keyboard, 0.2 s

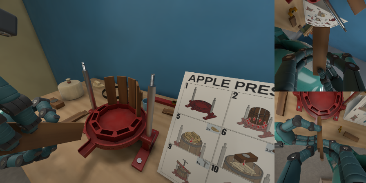R -167 106 89, 14 99 10, 96 -11 -25, 8, tips 0 -13 145, 12 12 146, -12 12 147. L -163 148 121, 96 -10 -27, 11 -72 69, 31, tips 0 24 144, 12 -25 146, -12 -25 146. Base. Head 0 28. Camera 345, 0 47 88, 100 0 0

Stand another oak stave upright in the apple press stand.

R> d1 x8 L> x15 thumb 0 1 1 middle 0 1 0
